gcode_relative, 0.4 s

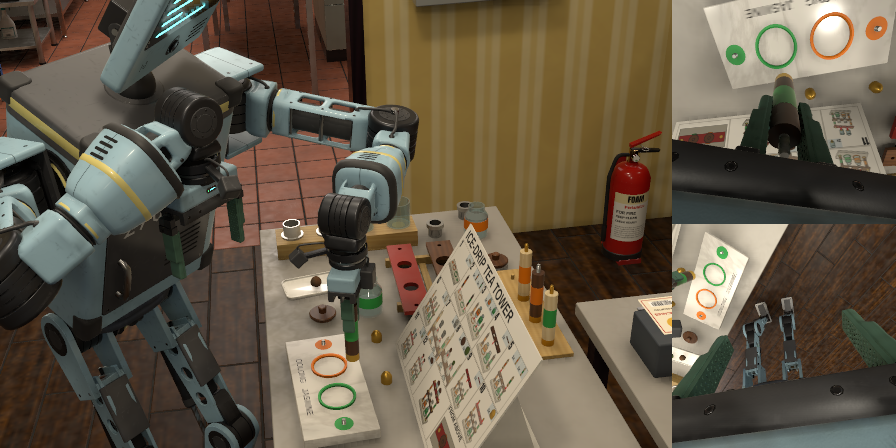R 400 -166 434, 0 0 -100, 0 -100 0, 110. L 458 83 186, 0 0 -100, -40 91 0, 24. Base. Camera 1224 -881 1055, -55 68 -48, 79 61 -6

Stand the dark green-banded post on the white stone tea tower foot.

T2 G91 G1 X21.8 Y-64.2 Z-17.6 A-0.2 B0.0 C19.9 S14.2
